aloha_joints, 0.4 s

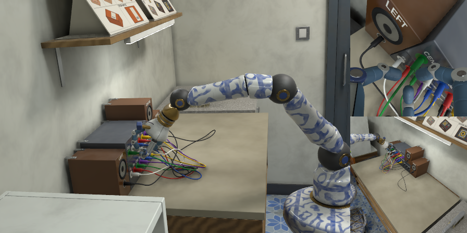R joints -39 32 -27 71 9 40 77, 706 220 140, 64 9 -76, 40 -89 23, 25, tips 0 -20 132, 17 10 132, -18 10 133. Torso joints 380. Base. Camera 84 1413 687, 35 -89 -30, -93 -34 -8
[-0.682, 0.554, -0.478, 1.238, 0.161, 0.703, 1.341, 0.18, 0.000, -0.020, 0.132, 0.017, 0.010, 0.132, -0.018, 0.010, 0.133, 0.380, 0.000, 0.000, 0.000]

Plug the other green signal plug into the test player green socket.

[-0.727, 0.476, -0.503, 1.281, 0.125, 0.738, 1.362, 0.17, 0.000, -0.020, 0.132, 0.018, 0.010, 0.132, -0.018, 0.010, 0.133, 0.380, 0.000, 0.000, 0.000]
